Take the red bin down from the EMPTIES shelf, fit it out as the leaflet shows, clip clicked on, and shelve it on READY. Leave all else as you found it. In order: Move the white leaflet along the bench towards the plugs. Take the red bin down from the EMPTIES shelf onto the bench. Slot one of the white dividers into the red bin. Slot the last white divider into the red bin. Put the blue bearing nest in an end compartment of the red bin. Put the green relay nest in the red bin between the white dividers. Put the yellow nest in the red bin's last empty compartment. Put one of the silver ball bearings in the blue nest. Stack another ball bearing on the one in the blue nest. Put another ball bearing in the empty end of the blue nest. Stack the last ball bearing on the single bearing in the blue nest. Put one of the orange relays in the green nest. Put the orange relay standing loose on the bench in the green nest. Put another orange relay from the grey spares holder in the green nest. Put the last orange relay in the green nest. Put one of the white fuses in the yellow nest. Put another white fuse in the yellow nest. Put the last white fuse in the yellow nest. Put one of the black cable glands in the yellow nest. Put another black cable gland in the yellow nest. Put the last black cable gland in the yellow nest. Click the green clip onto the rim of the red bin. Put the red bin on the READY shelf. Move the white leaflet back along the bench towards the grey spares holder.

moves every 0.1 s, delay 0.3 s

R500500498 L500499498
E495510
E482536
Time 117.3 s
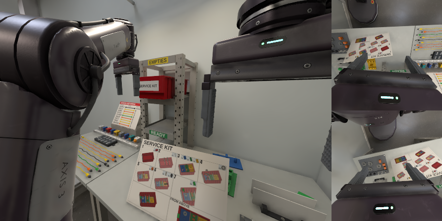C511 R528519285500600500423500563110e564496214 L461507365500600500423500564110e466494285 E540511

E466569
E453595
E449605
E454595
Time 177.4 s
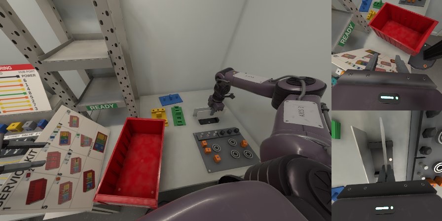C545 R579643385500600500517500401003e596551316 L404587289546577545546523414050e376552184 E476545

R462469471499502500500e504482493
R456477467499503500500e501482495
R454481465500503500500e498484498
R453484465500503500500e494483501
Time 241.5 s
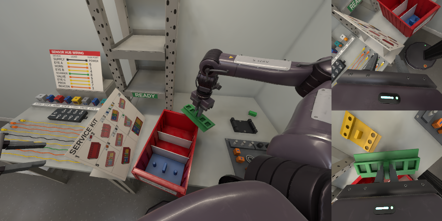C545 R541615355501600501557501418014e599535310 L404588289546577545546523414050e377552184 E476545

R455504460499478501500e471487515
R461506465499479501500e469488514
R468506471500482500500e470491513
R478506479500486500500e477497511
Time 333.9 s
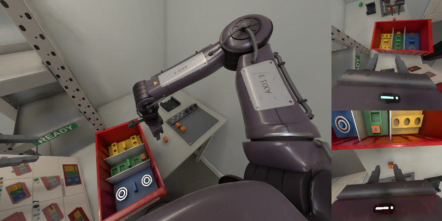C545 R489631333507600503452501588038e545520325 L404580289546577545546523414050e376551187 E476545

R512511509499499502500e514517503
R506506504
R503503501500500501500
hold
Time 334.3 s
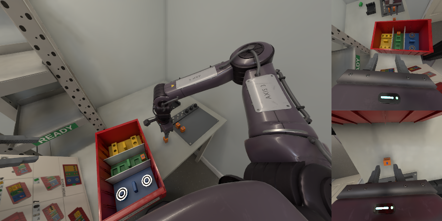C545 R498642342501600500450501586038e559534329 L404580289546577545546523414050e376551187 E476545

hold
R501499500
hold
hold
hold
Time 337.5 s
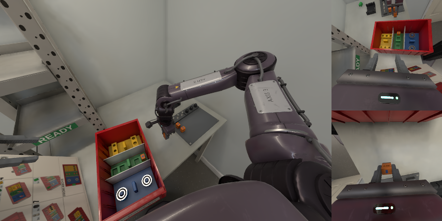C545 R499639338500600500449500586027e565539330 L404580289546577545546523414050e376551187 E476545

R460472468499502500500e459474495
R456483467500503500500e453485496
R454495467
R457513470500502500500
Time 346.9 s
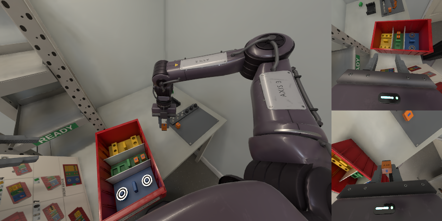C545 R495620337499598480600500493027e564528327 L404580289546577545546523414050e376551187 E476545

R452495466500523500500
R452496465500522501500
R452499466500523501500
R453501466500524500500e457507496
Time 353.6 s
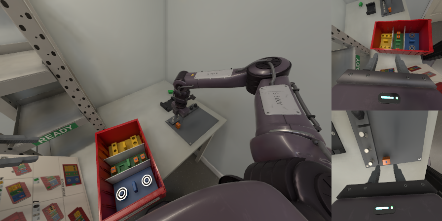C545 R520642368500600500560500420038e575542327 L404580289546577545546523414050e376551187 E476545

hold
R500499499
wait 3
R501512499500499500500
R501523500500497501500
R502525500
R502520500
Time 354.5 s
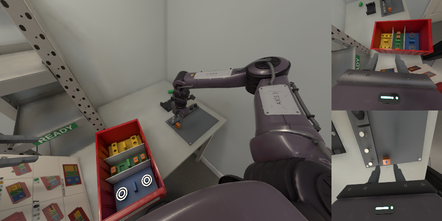C545 R520642368501600500559500420038e574542327 L404580289546577545546523414050e376551187 E476545

R501517499
R501514499500500500462
R500510499
R500506498
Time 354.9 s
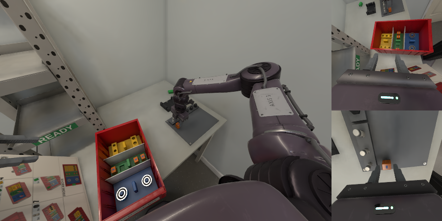C545 R520652368500600500562500421038e573547328 L404580289546577545546523414050e376551187 E476545

hold
hold
hold
hold
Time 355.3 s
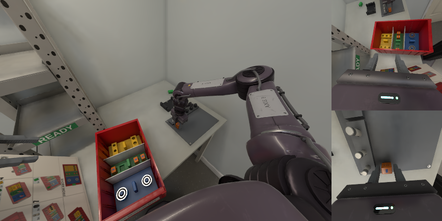C545 R520657368500600499562500421035e571549329 L404580289546577545546523414050e376551187 E476545

hold
R499477498e500488499
R496454495500501500500e505477496
R487448487500502500500
R479452479500502500500
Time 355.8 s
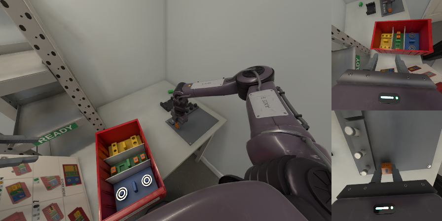C545 R520657368500600499562500421027e572549329 L404580289546577545546523414050e376551187 E476545

R470459473500502500500
R464467468500503499500
R461474465500503499500e474481503
R460478464499503500500e471476501
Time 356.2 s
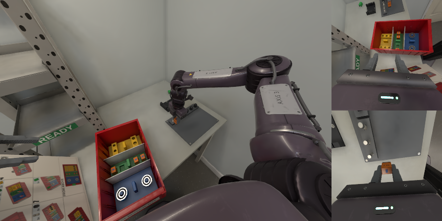C545 R514636363499600500560501420027e574540327 L404580289546577545546523414050e376551187 E476545

R459482462499503501500e468479500
R458484462500502501500e464482499
R459487462500502500500e462488500
R458490462500503500500e460494500
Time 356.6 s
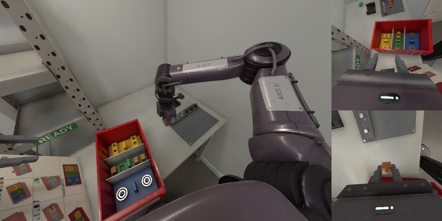C545 R498624349500600500556500417027e565532328 L404580289546577545546523414050e376551187 E476545

R457493462499503501500e457490495
R457495461499503501500e455489491
R458497461500503500500e455496490
R458499461500503500500e454503490
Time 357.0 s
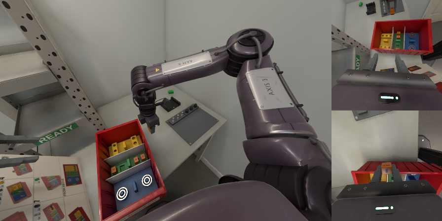C545 R478619332500600501553500415027e549526328 L404580289546577545546523414050e376551187 E476545

R458504461500503501500e453508488
R460511464500503501500e454511486
R468524470500503501500
R477535478500502501500
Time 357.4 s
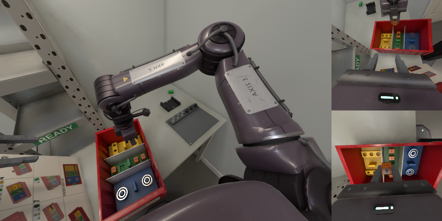C545 R459617315501600500548499413027e529523323 L404580289546577545546523414050e376551187 E476545

R489541489
R498541497
R502537499
R502530499
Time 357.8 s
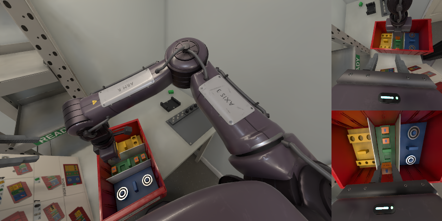C545 R444628302501600500545500411027e512531318 L405580289546577545546523414050e377551188 E476545

R502520500
R502512499
R501506500500501500500
R501502500
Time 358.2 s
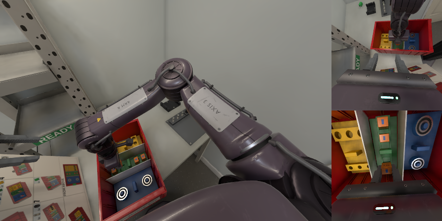C545 R443644300500600500545500411027e507541318 L405580289546577545546523414050e376551187 E476545

hold
hold
hold
hold
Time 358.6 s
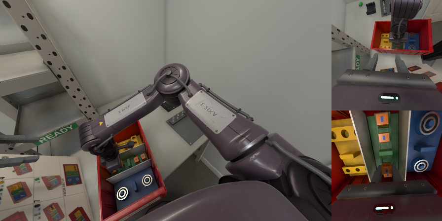C545 R443648301500600500544500410027e507544318 L405580289546577545546523414050e377551187 E476545

R502504500
R502508500
R502509500
R502509500
R501508500
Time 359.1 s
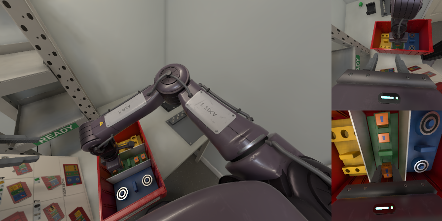C545 R443649301500600500544500410027e507544318 L405580289546577545546523414050e376551187 E476545

R501508500
R502508499
R501507499
hold
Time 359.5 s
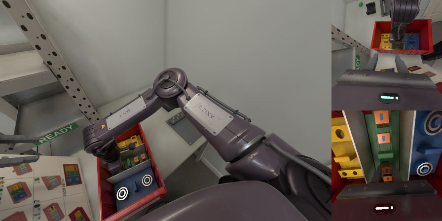C545 R443653301500600500544500410027e506547318 L405580289546577545546523414050e376551187 E476545

R502501499500499500500
R502500499
hold
R502500500500500500511
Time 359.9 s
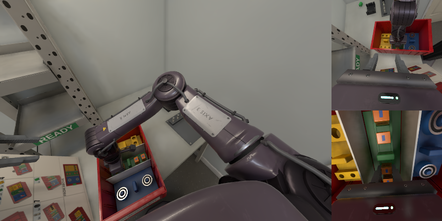C545 R443656301500600500544500410027e505549318 L405580289546577545546523414050e377551187 E476545

hold
hold
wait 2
R501499499
R501496499
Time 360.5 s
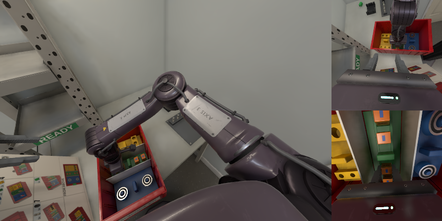C545 R443656301500600500545500411029e505549318 L405580289546577545546523414050e377551187 E476545

R501481499
R501465500
R501457500
R501457499
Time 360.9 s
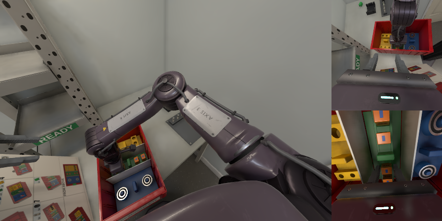C545 R443656301500600500545500411038e505549318 L405580289546577545546523414050e376551187 E476545

R501457499e505475497
R501459499e505475496
R501462499
R502468500e504479494
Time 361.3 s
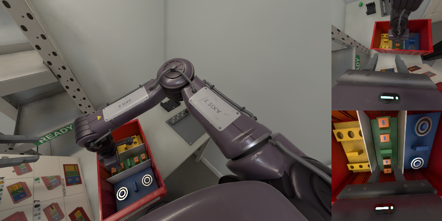C545 R443639301500600500545500411038e509539319 L405580289546577545546523414050e376551187 E476545

R502477500e502481493
R501486499e500487494
R501494499e498494496
hold
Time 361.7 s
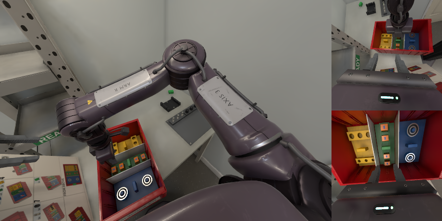C545 R443622301500600500545500411038e512528317 L405580289546577545546523414050e376551187 E476545

hold
hold
R502499499
R503499499
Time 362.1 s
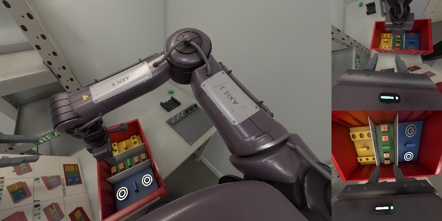C545 R443619301500600500545500411038e512525316 L405580289546577545546523414050e376551187 E476545

hold
R502499500
hold
hold
B500498504
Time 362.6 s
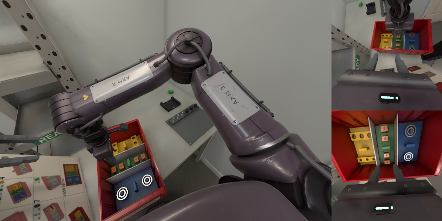C545 R443619301500600500545500411038e513525316 L405580289546577545546523414050e376551187 E476545

B501493518
B503486536
B504481550
B505478558
B505477558
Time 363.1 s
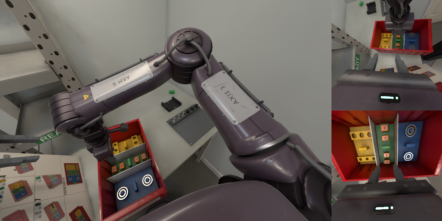C545 R444619301500600500545500411038e513525316 L405580289546577545546523414050e377551187 E476545

B504479553
B503485541
B502492524
hold
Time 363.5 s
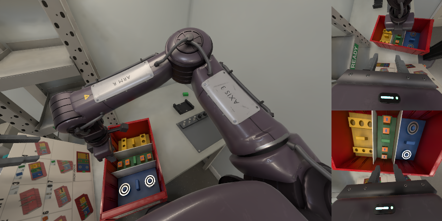C545 R443619301500600500545500411038e513525316 L405580290546577545546523414050e376551188 E476545

hold
hold
hold
hold
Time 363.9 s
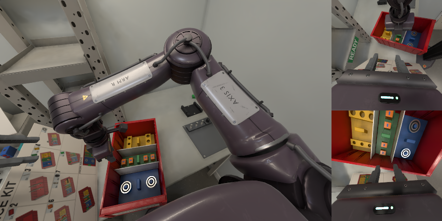C545 R443619301500600500545500411038e512525316 L404580289546577545546523414050e376551187 E476545

R524500514500502501488
R546502528500505501500
R555503534500505501500e551499521
R555503534500504501500e553498516
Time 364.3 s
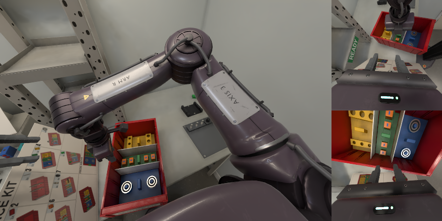C545 R444619301500600500545500411038e513525316 L405580289546577545546523414050e376551187 E476545

R553502532499504501500e552500511
R551503531499504501500e551502507
R552504532500503500500
R552504532500503500500
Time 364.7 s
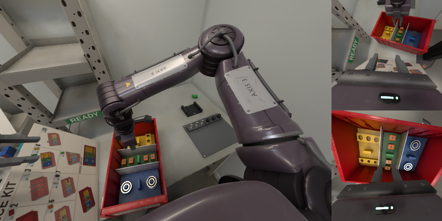C545 R465620315498600500539500408026e535524325 L405580289546577545546523414050e376551187 E476545

R553505533500504501500
R554506533500504501500e546507492
R553507532500503500500e541507490
R552507532500503500500e537509489
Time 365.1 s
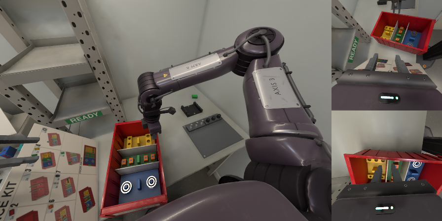C545 R487622329497600499534500406026e559526327 L404580289546576545546523414050e376551187 E476545

R552508532500504500500e534510488
R551510532500504501500e532517489
R551513531500504501500e528521490
R550516530500504500500e522518491 L501500499
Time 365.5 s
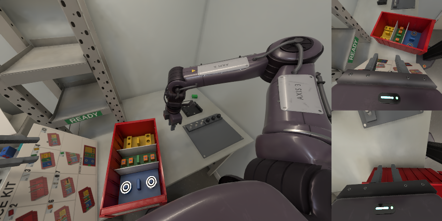C545 R510625344495600499529500404026e579530322 L404580289546577545546523414050e376551187 E476545

R542517526500504500500e514519495
R533518520500503500500
R521517512501502500500
R511512507501502500500
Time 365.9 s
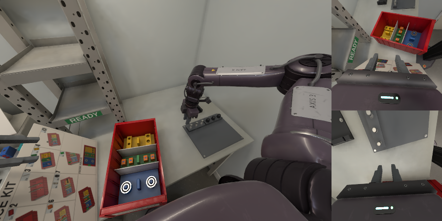C545 R532631358494600498523500403026e592538317 L404580289546577545546523414050e376551187 E476545

R505507503
R502503500
hold
hold
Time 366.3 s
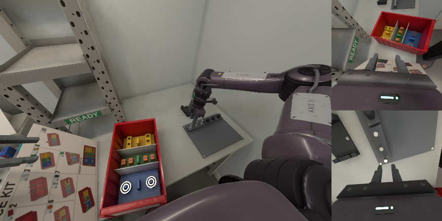C545 R542638365493600498519500402026e595543316 L404580289546577545546523414050e376551187 E476545

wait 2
R499500499
R498500499
R499499499
hold
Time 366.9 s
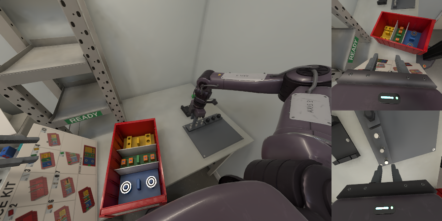C545 R543639366494600499519500402026e595543316 L404580289546577545546523414050e376551187 E476545

hold
hold
R500511499
R499523499e495513506
R499525499e495515506
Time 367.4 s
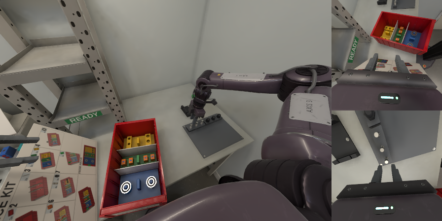C545 R542639366494600499519500402026e595543316 L404580289546577545546523414050e376551187 E476545

R500521500e495511505
R500516500
R500513499500500501474
R500509498
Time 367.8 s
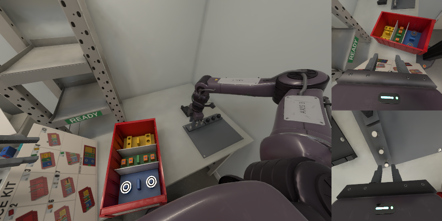C545 R542647366494600498519500402026e594547318 L404580289546577545546523414050e376551187 E476545

R501506499
hold
hold
hold
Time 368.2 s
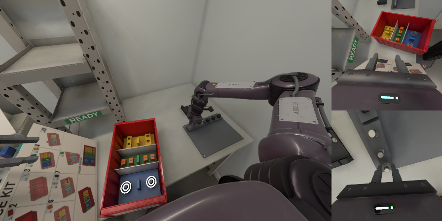C545 R542653366493600498519500402026e592549319 L404580289546577545546523414050e376551187 E476545

hold
hold
R500490499
R500478499
R500465499
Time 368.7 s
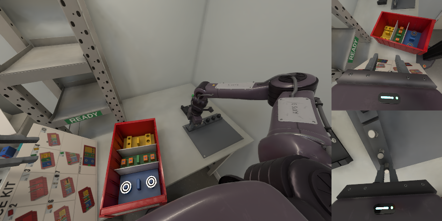C545 R542654366493600498519500402013e592550319 L404580289546577545546523414050e376551187 E476545

R500455498
R494448496
R485447494e495482501
R470453490e486479507
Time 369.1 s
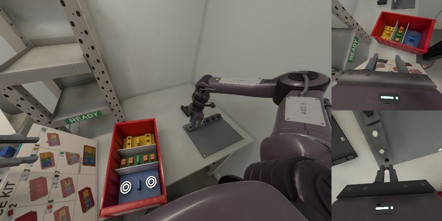C545 R542643366493600499519500402013e595547317 L404580289546577545546523414050e376551187 E476545

R456462485e475475512
R447474482e468474514
R443482480e463475514
R443490479500500500500e460482515
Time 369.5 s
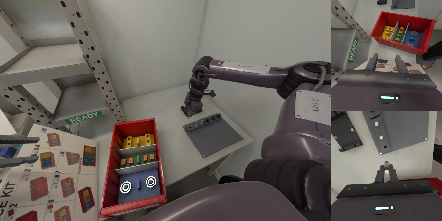C545 R532622363492600499518500402013e594541317 L404580289546577545546523414050e375551187 E476545

R442494479e457489515
R442498479e454494514
R442500480e452497512
R442503480e449500510
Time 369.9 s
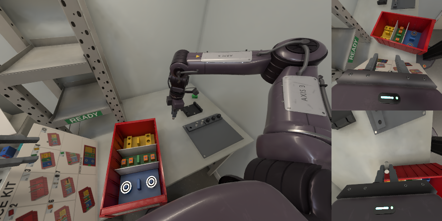C545 R507615354494600499518500402013e579530322 L404580289546577545546523414050e376552187 E476545

R442507480e447503507
R443510480e446507504
R444512480e445509500
R445517481e444513496
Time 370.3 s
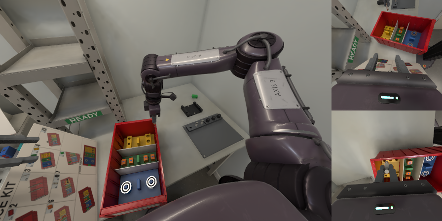C545 R480616345494600498518499402013e558528328 L404580289546577545546523414050e376551187 E476545

R449523482e446516492
R459533486
R472541490
R487540495
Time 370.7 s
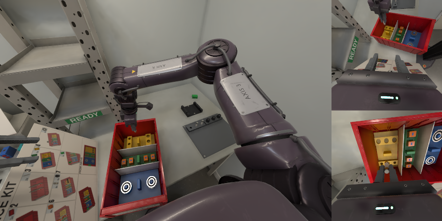C545 R455623337494600498518499402013e534532328 L404580289546577545546523414050e376551187 E476545

R499532499
R504522501
R503513500
R502507500
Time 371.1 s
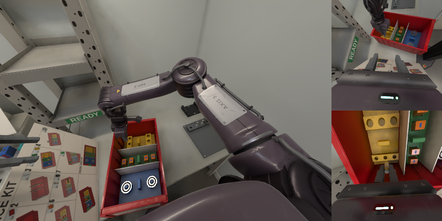C545 R444640333494600498519499402013e519542325 L405580289546577545546523414050e377551187 E476545

R501503500
hold
R502500499
hold
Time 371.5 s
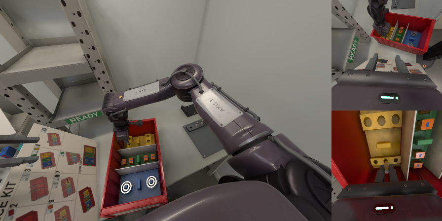C545 R444645333493600498518500402013e517546325 L404580289546577545546523414050e376551187 E476545

hold
hold
hold
R502499500
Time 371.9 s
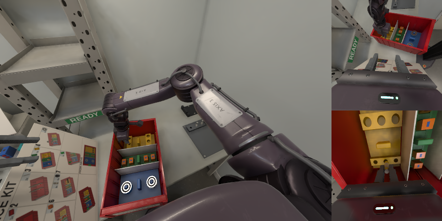C545 R444646333493600498518500402013e518547325 L405580289546577545546523414050e376551187 E476545

R503499500
hold
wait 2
R500503500
R499508501
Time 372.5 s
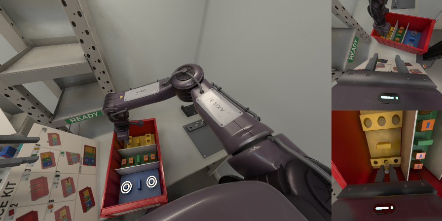C545 R445646333493600498518500402013e518547325 L405580289546577545546523414050e376551187 E476545

R500509501
R501508500
R501508500
R502508499
R502508499
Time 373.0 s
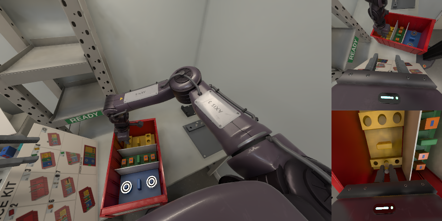C545 R444648334493600498518500402013e517549325 L405580289546577545546523414050e377551187 E476545

R502507500
R501504500
hold
hold
